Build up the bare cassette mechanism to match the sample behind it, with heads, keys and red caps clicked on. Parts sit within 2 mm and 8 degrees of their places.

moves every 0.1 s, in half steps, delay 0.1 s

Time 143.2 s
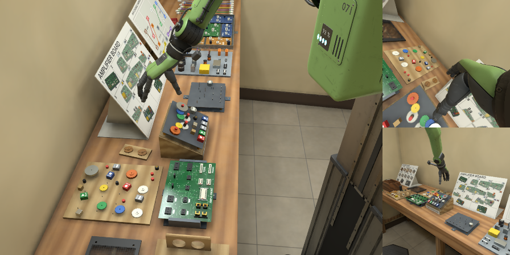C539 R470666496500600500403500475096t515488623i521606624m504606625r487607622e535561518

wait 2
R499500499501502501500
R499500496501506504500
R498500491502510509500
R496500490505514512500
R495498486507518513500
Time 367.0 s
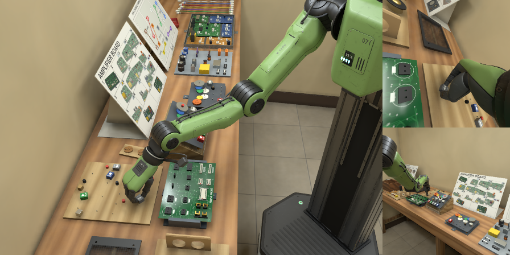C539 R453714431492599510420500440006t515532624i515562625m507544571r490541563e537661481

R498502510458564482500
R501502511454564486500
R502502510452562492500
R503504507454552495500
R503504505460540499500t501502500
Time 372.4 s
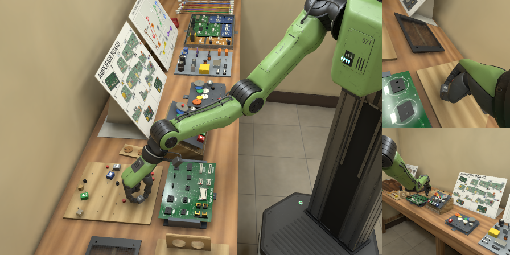C539 R453714431501600497409500458009t514530624i515565625m507544571r490540563e537661482

Rt500499500i500501500
R500500500t500498500i500502500
Rt500496500i500504500
hold
Rt500497500m500500501r500500501
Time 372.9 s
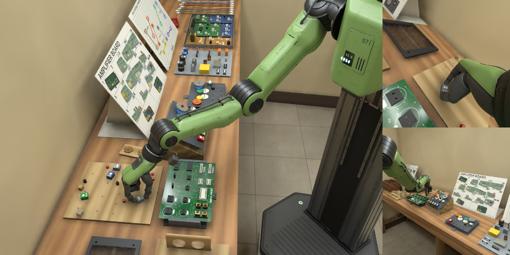C539 R453714431504599490405500469014t514527625i515568626m507544571r490540563e537662482

Rm500500502r500500502
Rr500500503
Rt501499500m499500502
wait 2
R500498500m500500501
R499490498504494503500
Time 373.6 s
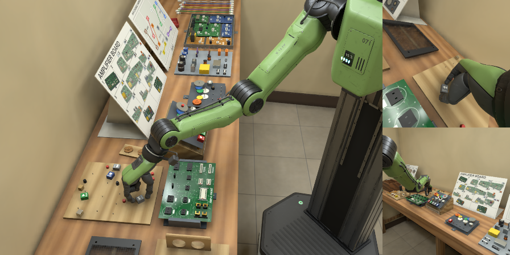C539 R453714431504599490405500469017t515524625i515569626m506544573r490540566e537662482

R500480500508488503500t500502500i500498500
R499478503512484506500t500501500
R499484507514480507500
R501492506516478506500
R501498502514478507500
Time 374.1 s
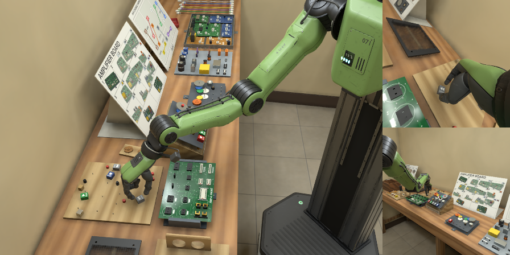C539 R453710432501600497409499459015t515526625i515568626m506543574r490540566e537662482

R501500497509486505500
hold
hold
hold
R502508495500498500500
R501514488
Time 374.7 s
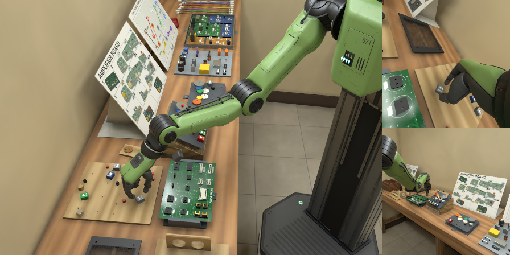C539 R453710432498600504413500450015t515526625i515568626m506543574r490540566e537661482

R501516488500498500500
R500514496
R502512499
hold
R500502500
